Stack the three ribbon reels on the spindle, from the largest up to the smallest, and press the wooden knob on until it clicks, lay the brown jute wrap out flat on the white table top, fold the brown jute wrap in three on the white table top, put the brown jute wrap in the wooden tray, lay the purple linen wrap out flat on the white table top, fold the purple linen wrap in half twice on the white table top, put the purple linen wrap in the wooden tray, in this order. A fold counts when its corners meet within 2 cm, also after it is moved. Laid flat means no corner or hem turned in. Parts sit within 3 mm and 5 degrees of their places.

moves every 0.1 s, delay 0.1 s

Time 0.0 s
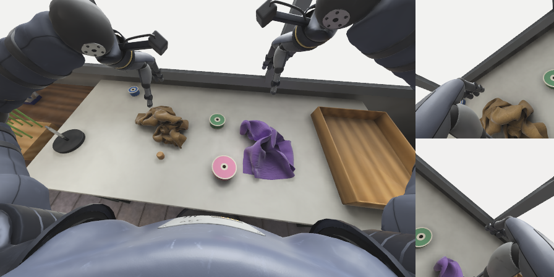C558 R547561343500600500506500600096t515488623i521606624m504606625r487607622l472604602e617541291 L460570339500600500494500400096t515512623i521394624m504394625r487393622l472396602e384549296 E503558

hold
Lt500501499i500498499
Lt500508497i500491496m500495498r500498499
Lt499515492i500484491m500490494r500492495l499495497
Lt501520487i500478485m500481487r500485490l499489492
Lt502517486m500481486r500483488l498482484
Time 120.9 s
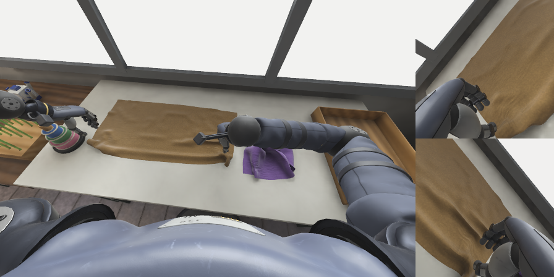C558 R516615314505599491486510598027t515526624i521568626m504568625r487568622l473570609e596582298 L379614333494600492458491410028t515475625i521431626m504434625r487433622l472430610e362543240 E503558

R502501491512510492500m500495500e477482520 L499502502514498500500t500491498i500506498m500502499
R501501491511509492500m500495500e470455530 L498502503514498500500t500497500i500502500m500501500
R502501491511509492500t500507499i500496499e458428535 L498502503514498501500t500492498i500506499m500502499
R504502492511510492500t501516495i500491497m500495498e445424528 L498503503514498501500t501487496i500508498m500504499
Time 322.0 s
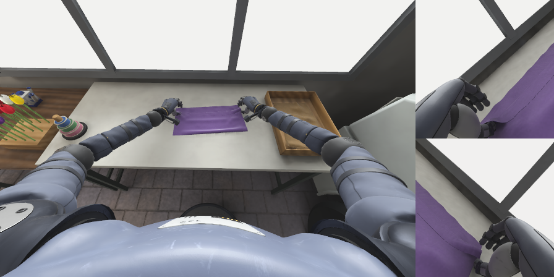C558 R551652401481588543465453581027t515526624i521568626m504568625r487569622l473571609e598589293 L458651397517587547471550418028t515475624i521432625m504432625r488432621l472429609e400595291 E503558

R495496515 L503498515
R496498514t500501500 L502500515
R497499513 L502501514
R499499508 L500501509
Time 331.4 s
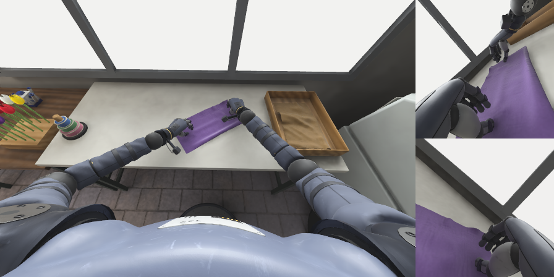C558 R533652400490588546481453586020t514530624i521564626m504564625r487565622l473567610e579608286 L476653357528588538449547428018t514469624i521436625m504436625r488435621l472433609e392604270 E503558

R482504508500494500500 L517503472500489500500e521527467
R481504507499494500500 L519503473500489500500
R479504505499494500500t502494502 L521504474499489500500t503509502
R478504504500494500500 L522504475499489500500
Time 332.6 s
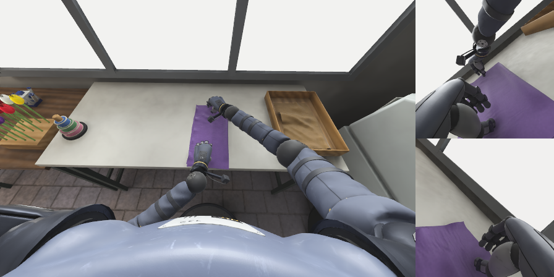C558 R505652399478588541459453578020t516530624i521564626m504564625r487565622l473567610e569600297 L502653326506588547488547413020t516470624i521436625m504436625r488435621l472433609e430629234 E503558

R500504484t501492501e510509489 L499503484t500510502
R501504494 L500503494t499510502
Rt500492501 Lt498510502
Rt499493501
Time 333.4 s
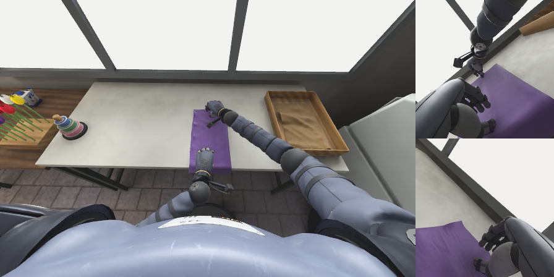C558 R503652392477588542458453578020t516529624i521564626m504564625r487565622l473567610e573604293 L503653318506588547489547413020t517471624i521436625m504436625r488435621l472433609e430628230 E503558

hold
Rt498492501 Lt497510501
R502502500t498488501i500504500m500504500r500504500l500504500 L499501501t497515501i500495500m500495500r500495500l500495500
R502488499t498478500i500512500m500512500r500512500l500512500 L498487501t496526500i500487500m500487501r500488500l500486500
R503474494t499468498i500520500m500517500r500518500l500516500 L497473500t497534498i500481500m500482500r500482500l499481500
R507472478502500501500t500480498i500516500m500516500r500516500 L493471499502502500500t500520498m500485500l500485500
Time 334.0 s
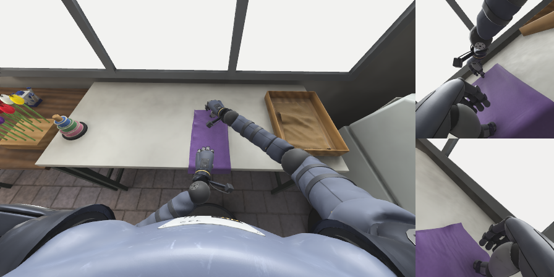C558 R504650392478588541458453578033t514520626i521568626m504569625r487569622l473571610e575604292 L503651318506588546489547412036t514482625i521431625m504431625r488431621l472428609e430628229 E503558

R512481460503501502500t501497499r500509500l500507500 L488479498504505499500t502500500r500491500
R514489451504501502500t501507500l500505499 L485489498505507499500t502491501
R514494449504501502500 L485495498505507499500t501491501e467490503
R514498449504501502500 L485497499504507498500t501495500e467489503
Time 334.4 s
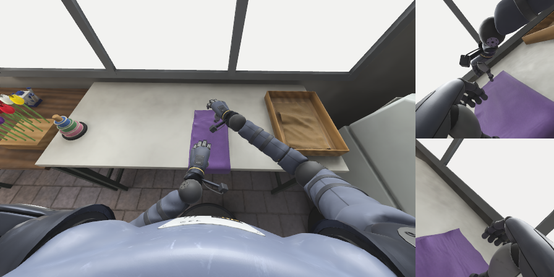C558 R508641377476586545460449576064t515505624i521584626m504584625r487585622l473585610e586610281 L499641318510586550484551415065t514496624i521416625m504416625r488416621l472413609e422627230 E503558

R514498449504501502500 L485497499504507498500e468488501
R515498449504501502500 L484496498505507499500
R515498449504502502500 L484497498505507499500
R514498448504501502500e515505446 L484497498504507498500
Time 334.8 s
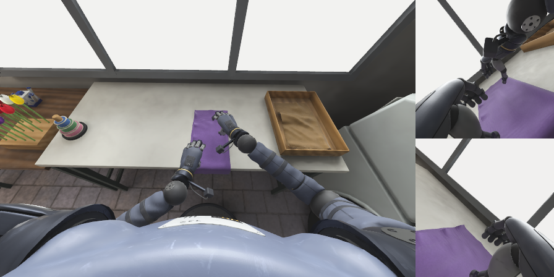C558 R514639355475582551463443574061t515509624i521584626m504584625r487585622l473587609e595617259 L492640317517582554476557421060t515491624i521416625m504416625r488416621l472413609e408621230 E503558

R514497449504501502500e514501445 L484497499504507498500
R514497449504501502500e509499441 L485497499504506499500
R513498449504501502500e504496436 L485498498505506499500
R511500449505501502500e495493431 L487499494506506498500
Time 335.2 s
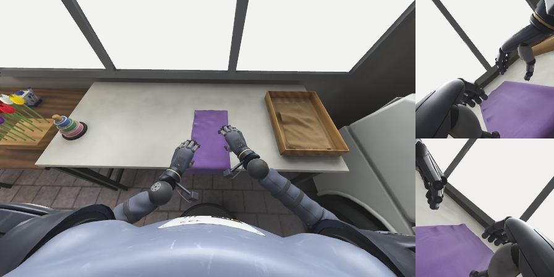C558 R520638333473578556467438571061t515509624i521584626m504584625r487585622l473587609e600618233 L486638317525578557470562428060t515491624i521416625m504416625r488416621l472413609e397614230 E503558

R508503450505501503500e483492426 L490502489506506498500
R502506460506501503500e466495430 L496505484506504497500e509497462
R497508471508501503500e449496438 L500509481507501497500e519501457
R495511476508500503500e435494444 L503512479507499497500e512498473
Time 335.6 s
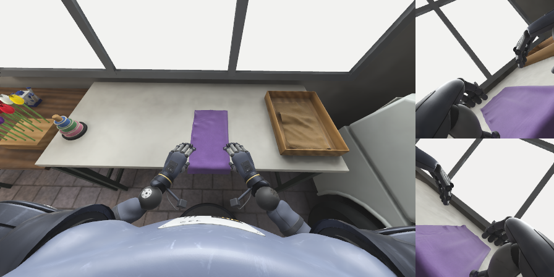C558 R524638313471572563470431566061t515509624i521584626m504584625r487585622l473587609e593615203 L482638312533572561466570437060t515491624i521416625m504416625r488416621l472413609e394609220 E503558

R494513475507499503500e426489450 L504512478507500496500e496495496
R492516470510500505500e419483458 L506515472510500494500e489495510
R489522463513500506500e430480470 L507521464513500493500
R491524465515500507500e458489488 L506524464515500492500
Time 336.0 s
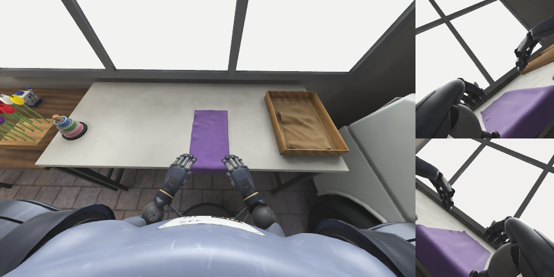C558 R521644301467562571474421556061t515509624i521584626m504585625r487585622l473587609e562610180 L483644302536562570471579445060t515491624i521416625m504416625r488416621l472413609e394608215 E503558

R495526471516500508500e485502503 L505526470516501492500
R499524480514500507500e501510511 L504523479514501493500
R500519489511500505500e508513514 L501519487510500494500
R499511495507500503500e508510510 L500511494506500497500
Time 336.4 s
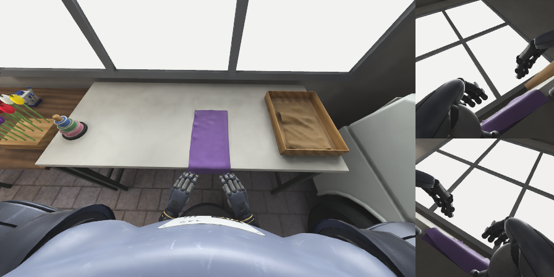C558 R518654288463541583484409537061t515509624i521584626m504585625r487585622l473587609e550609179 L485654289543540581481592465060t515491624i521416625m504416625r488416621l472413609e398612219 E503558

Re504504504 L500504498
R500500500
hold
hold
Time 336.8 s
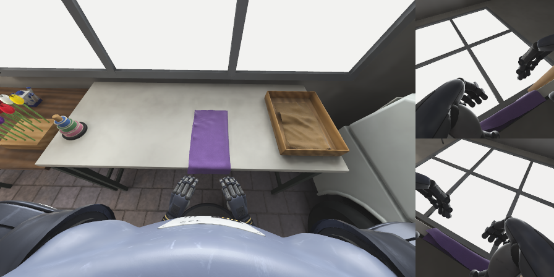C558 R518656286462534586486406531061t515509624i521584626m504585625r487585622l473587609e552611182 L486656287544534583484594470060t515491624i521416625m504416625r488416621l472413609e401614220 E503558

hold
hold
L499500501
R500499500
hold
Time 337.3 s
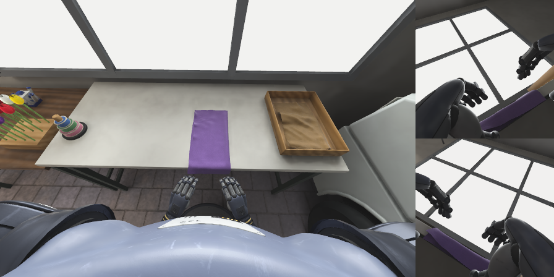C558 R518656286462534586486406531061t515509624i521584626m504585625r487585622l473587609e552611182 L485656287544534583483594470060t515491624i521416625m504416625r488416621l472413609e401614220 E503558

hold
R500508515501500500500e508512515 L501508514501500499500
R500516529e516522529 L501515528
R501515534501499501500e519522533 L501514534501500499500
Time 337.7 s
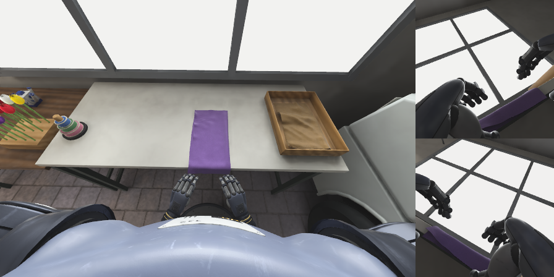C558 R518658291462533586486406530061t515509624i521584626m504585625r487585622l473587609e554613185 L486659292544533584484594471060t515491624i521416625m504416625r488416621l472413609e402616222 E503558

R501510532e518518530 L501509532
R501504528e516514525 L501504528
R500499525e513510521 L501499525
R500495517e510505512 L500494518
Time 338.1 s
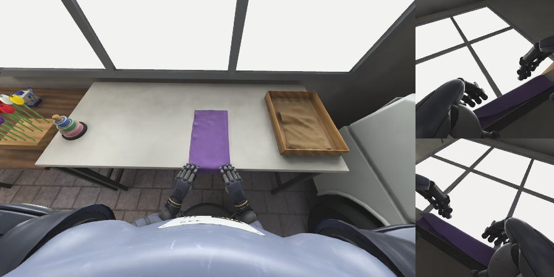C558 R518662304461533586487405530061t515509624i521584626m504585625r487585622l473587609e562621197 L486662305544532584485595471060t515491624i521416625m504416625r488416621l472413609e406620229 E503558

R501491508e509500503 L500491509
R500489499e510497496 L500489499
R500488493e508495491 L500488492
R500487491e504494489 L499488491
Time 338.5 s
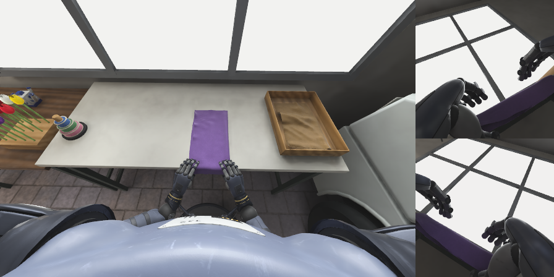C558 R518658307461533586486406530061t515509624i521584626m504585625r487585622l473587609e566622200 L486658308544533584485595471060t515491624i521416625m504416625r488416621l472413609e405619231 E503558

R500488492e502494489 L499488493
R500493496e501497494 L500493496
R500498499e501499498
hold
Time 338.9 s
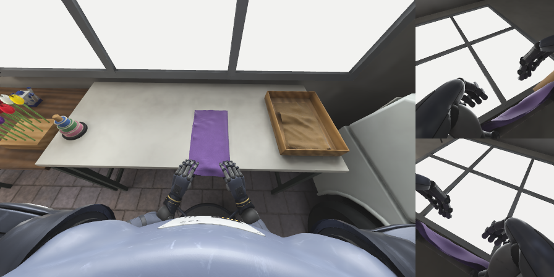C558 R519654304461533586487406530061t515509624i521584626m504585625r487585622l473587609e567620196 L486654305544533584485595471060t515491624i521416625m504416625r488416621l472413609e402617228 E503558

hold
Rt500506500i500496500m500495500r500495500l500493500 Lt500495500i500505500m500505500r500505500l500506500
R500501499 L500501499
R500502499t500506500i500495500m500495500r500495500l500494500 Li500505500m500505500r500505500l500505500
Rt500505500i500495500m500495500r500495500l500494500 L500502499t500496500i500505500m500505500r500505500l500505500
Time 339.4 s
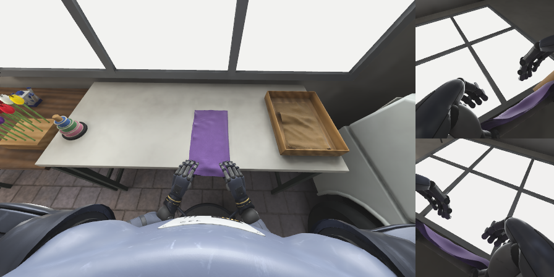C558 R518654304461533586487406530054t515513624i521581626m504581625r487581622l473581609e568620196 L486654305544532584485595471053t515488624i521420625m504419625r488419621l472418609e402617228 E503558

R500501500i500495500m500495500r500495500l500494500 Lt500496500i500505500m500505500r500505500l500506500
R500502500t500504500i500495500m500495500r500495500l500494500 L500501500t500496500i500505500m500505500r500505500
R500502499t500504500i500494500m500495500r500495500l500494500 L500502500t500496500i500505500m500505500r500505500l500505500
R500502499i500494500m500495500r500495500l500494500 L500502499t499496500i500505500m500505500r500505500l500505500
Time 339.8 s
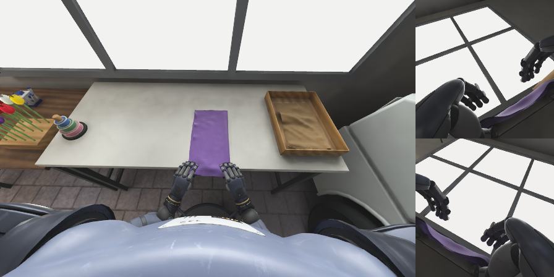C558 R518655304461533586487405530043t515517624i521576626m504575625r487575622l473575609e567620196 L486655305544532584485595471043t516483624i521425625m504425625r488425622l472424609e403618228 E503558

R500502499t499504500i500494500m500495500r500494500l500495500 L500502499499500500500t499496500i500505500m500505500r500505500l500505500
R500502500t499504500i500494500m500495500r500494500l500495500 Lt500495500i500505500m500505500r500505500l500505500
R500502499499501499500t500504500i500494500m500495500r500494500l500495500 L500501499t500495500i500505500m500505500r500505500l500505500
Rt500504500i500494500m500495500r500494500l500496500 L500502499t500495500i500505500m500505500r500505500l500505500
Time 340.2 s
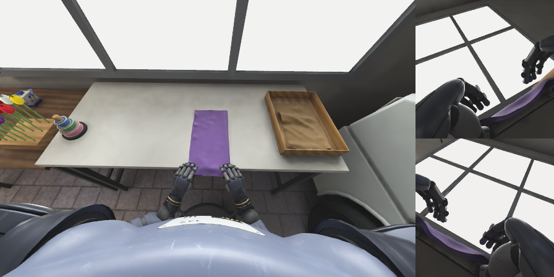C558 R518656304461533586487405530032t515522624i521568626m504569625r487569622l473568609e567620196 L486656305544533583485594470032t515479625i521431625m504431625r488431622l472430609e403618228 E503558

R500501499500500500500t500504500i500494500m500495500r500494500l500496500 Lt500495500i500505500m500505500r500505500l501505500
R500502500t500504500i500494500m500495500r500494500l500496500 L501501500t500495500i500505500m500505500r500505500l501505500
R500502500t500505500i500494500m500495500r500494500l500496500 L501502500t500495500i500506500m500505500r500505500l500505500
Rt500505500i500494500m500495500r500494500l500496500 Lt500495500i500506500m500505500r500505500l500505500
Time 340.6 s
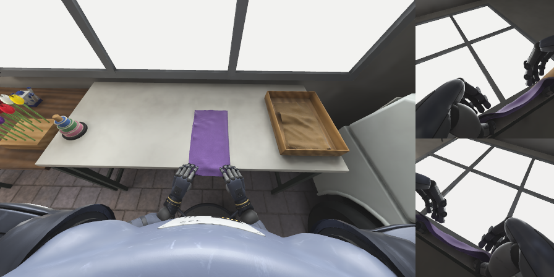C558 R519657303461533586486406530021t515526624i521561626m504563625r487561622l473563609e567620196 L486656304544533583485594470020t515473625i521437626m504437625r488437622l473436609e403618228 E503558

R500501499t500505500i500494499m500495500r500494500l500496500 L500501499t500495500i500506500m500505500r500505500l500505500
Rt500505500i500493499m500495500r500494500l500496500 L500501499t500495500i500506500m500505500r500505500l500505500
R500501500t500505500i500494500m500495500r500494500l500496500 Lt500494500i500506500m500505500r500505500l500505500
R500501500t500505500i500495500m500495500r500494500l500496500 L500501500t500494500i500506500m500505500r500505500l500505500
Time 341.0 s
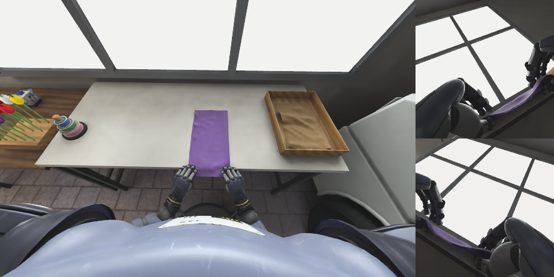C558 R518657303461533586486406530009t515532624i521554625m504557625r487554622l473558609e567620196 L486657304544533583485594470008t515467625i521445626m504443625r488443622l472443609e403618228 E503558

R500502500t500505500i500495499m500495500r500495499l500496500 L500501500499500501500t500494500i500507499m500505500r500505500l500505500
R500502499499500500500t500505500m500495500l500496500 L500501500t500494500m500505500r500505500l500505500
Rt500506500i500496499m500494500r501497499l500496500 Lt500492499m500506499r500506500
R500500501t500508499m500494499l500496500 L500499500t500491499m500504499
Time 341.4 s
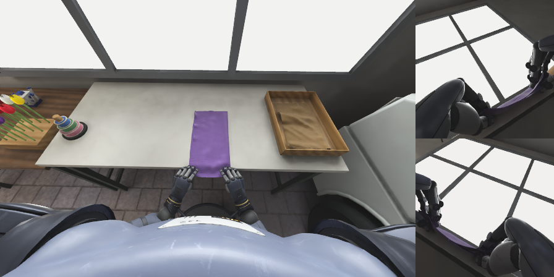C558 R518657303461533586486406530001t515535625i521550626m504553626r486551623l473553609e567620196 L486657304544534583484594470000t515463626i521450626m504447626r487448622l472449609e403618228 E503558

R500487502497500499500t500508498i499496499m500496498r501496498 L500486501498500501500t501489496i499506498m501504497
R500471503495500498500t501515495i499491496m501494496r501496498 L500471503495500502500t502482494i499510497m501506497
R500460507493500497500t501521492i498487495m501493496r501497499 L500461509493500503500t502478491i498513495m501507496
R500457513491500496500t502522492i498487495 L500458514492500504500e488488486
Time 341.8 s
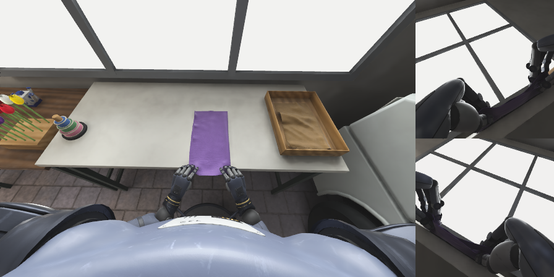C558 R518651303462537585485407534000t515536626i521550625m503551626r487548621l473549609e568618192 L486651304543538582483593467000t515461625i522449626m504450625r488453622l472451609e399615226 E503558

R500461520489501495500 L501461520489499506500m500506497e498493480
R501467524487501494500t502522492 L501467523487498507500
R501475520489501495500 L501475520489499505500
R501483515492501497500 L500483515493500504500e525508479
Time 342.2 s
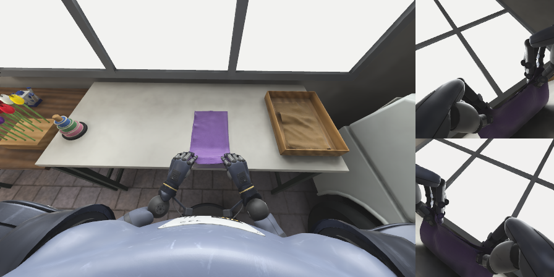C558 R519635311466554577478416549000t515537625i519550625m504551626r488546621l473549609e573617192 L486635312538554575476584452000t515461625i521449626m504450625r488453622l472451609e399613218 E503558

R500487513494501497500 L500485513495499503500e513507497
R500487513494500497500 L500485514495499502500e493504521
R500486515493500497500 L500486516494499503500e477499543
R500482521491501496500 L500483521491499505500e471495563
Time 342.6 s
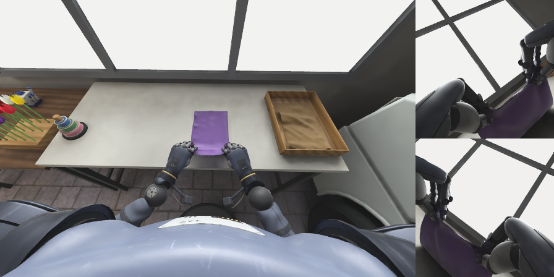C558 R519628317470563571475423558000t514537625i519550625m504551626r488546621l473549609e575620199 L487627319536562569472578444000t514461625i521449626m503450625r488453622l472451609e403615217 E503558

R501476525489501495500 L501478525488499506500
R501477523489501495500 L501479523488499506500
R501482518491501496500 L501483518490500505500
R501489510495500498500 L500490510494500503500
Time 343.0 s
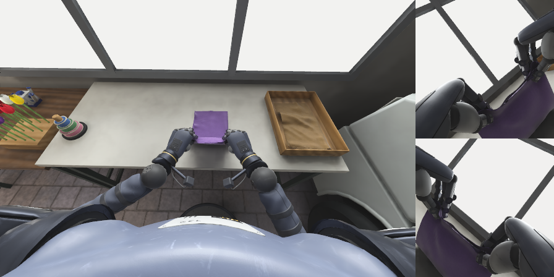C558 R519619326475575561471434570000t515537625i519551626m504551626r488546621l473549609e576626215 L487619327529575560468566433000t515461625i521449626m503450625r488453622l472451609e395613244 E503558

R500495503498500499500 L499496503
hold
R501500500
hold
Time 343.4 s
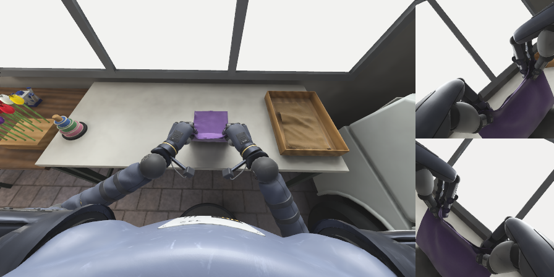C558 R519616329477579557470438573000t515537625i519551626m504551626r488546621l473549609e575627222 L487616330527579556466562429000t515461625i521449626m503450625r488453622l472451609e394612252 E503558

hold
R502505515497500498500 L501504515496499502500
R502509531493501497500 L502508531493499503500
R503512544490502496500 L503512544490499504500
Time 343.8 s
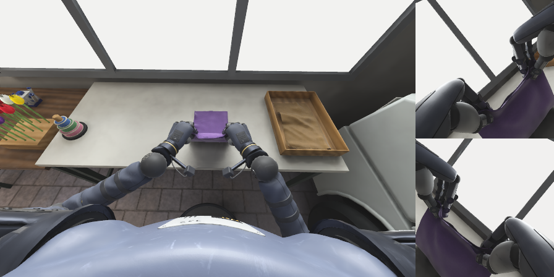C558 R519617332478580556470440574000t515537625i519551626m504551626r488546621l473549609e576628226 L487617333526580554465560428000t515461625i521449626m503450625r488453622l472451609e395612255 E503558

R503514550488502495500 L503514550488499505500e513492549
R503513551488501495500e501492563 L503513551488499506500e516489549
R503514550488501496500e507485562 L504513550489499505500e519489545
R504518548489502496500e503483554 L504517549490499505500e520489539
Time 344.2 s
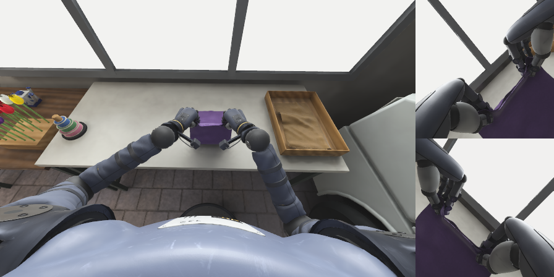C558 R520623351484589542468455583000t515537625i519551626m504551626r488546621l473549609e574627250 L488623352519589540462545419000t515461625i521449626m503450625r488453622l472451609e401609274 E503558

R503523546490501496500e504481548 L503523547490499505500
R502528544491501496500e501481542 L501528544491499504500
R502531541492501497500e500480538 L501531541492499503500
R501531537491501497500e499477538 L501531538491499504500
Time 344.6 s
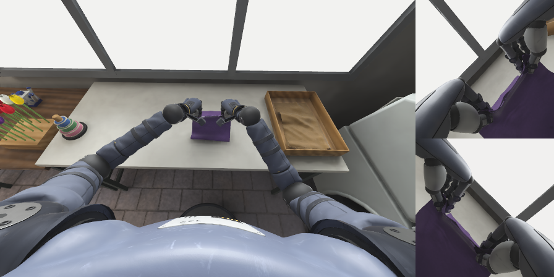C558 R521633370490596528467471590000t515538625i519551626m504551627r488546621l473549609e575619271 L490633371512596527460529413000t515461625i521449626m503450625r488453622l472451609e410605289 E503558

R503529534489501496500e498473540 L501529535490499505500
R503524530487502495500e490473538 L500524529488498505500
R503519524486503495500e481475533 L499519523486497506500
R503515518488502495500 L499515518488498506500
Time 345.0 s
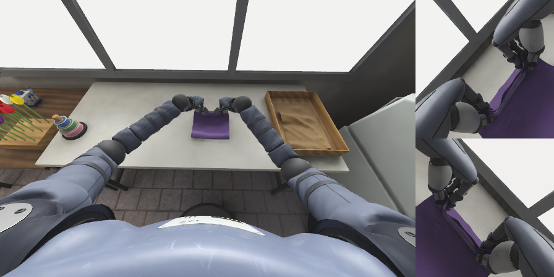C558 R521645384496599511468488594000t515538625i519551626m504551627r488546621l473549609e573608288 L490645386505599511460512409000t515461625i521449626m503450625r488453622l472451609e422600300 E503558

R503513514490501496500 L499514515491498504500
R503514513492501497500 L499515514492499504500
R503514513494501497500 L499514513494500503500
R503510509 L498510508497500502500
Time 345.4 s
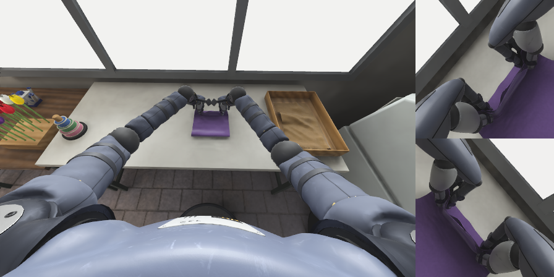C558 R522651391501600495469505595000t515538625i519551626m504551627r488546621l473549609e564599298 L490651392499600495462495408000t515461625i521449626m503450625r488453622l472451609e434595308 E503558

R502506503499500499500
hold
hold
R503502500
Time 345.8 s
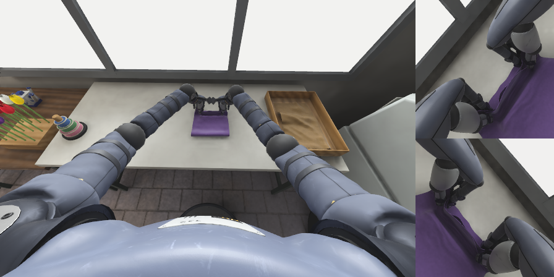C558 R522653393502600492469508595000t515538625i519551626m504551627r488546621l473549609e560596301 L490653394498600492462492408000t515461625i521449626m503450626r488453622l472451609e438593310 E503558

L498503501
R503502502 L498503503
R503502504 L498502505
hold
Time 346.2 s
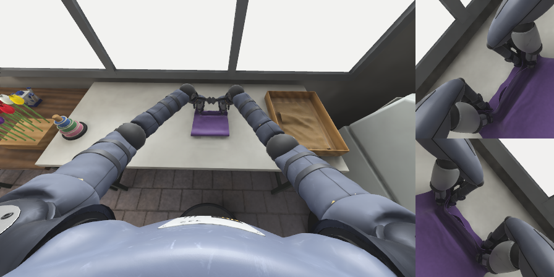C558 R522653393503600492470508595000t515538625i519551626m504551627r488546621l473549609e560596301 L490653395498600493462492408000t515461625i521449626m503450626r488453622l472451609e438593310 E503558

hold
hold
hold
Rt501514495i502492497m501498497r499505500l499504501 Lt502486494i499507497m501501498r499495500l499496501
Rt500501498i502507501m500507499r499514502l499510501 Lt501500498i500495500m500492500r499487500l499490501
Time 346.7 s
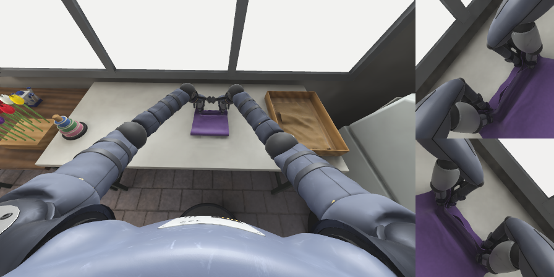C558 R522653394503600492469508595000t515538625i519551626m504551627r488546621l473549609e559595302 L490653396498600493462492408000t515461625i521449626m503450626r488453622l472451609e439592310 E503558

Rt500491499i502512499m500512498r499517501l500514500 Lt500510499i500487501m500487500r500484500l501487500
Rt498489500i500514500m500514500r500512500l500513500 Lt500511499i500485499m500485500r501489500l501487500
Rt499489501i500510499m500509500r500508499l500507499 Lt500511500i500486499m500491500r501492500l501493499
Rt500496501i500504500l500506500 Lt500505500i500494498l500494499
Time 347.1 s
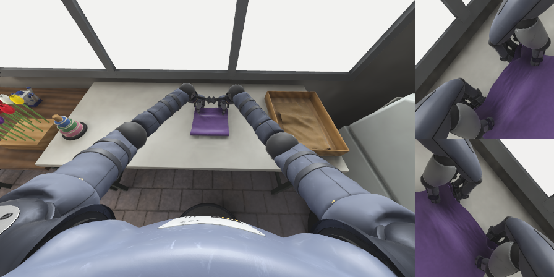C558 R523653394503600492470508595018t515531624i521564626m504564625r487562622l472564610e559595302 L490653396497600492462492408017t515469624i521438626m504436625r488438622l472436610e439592310 E503558

Rt500499500r500503500 Li500499500
Lt500499500
hold
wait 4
R500499500501500500500
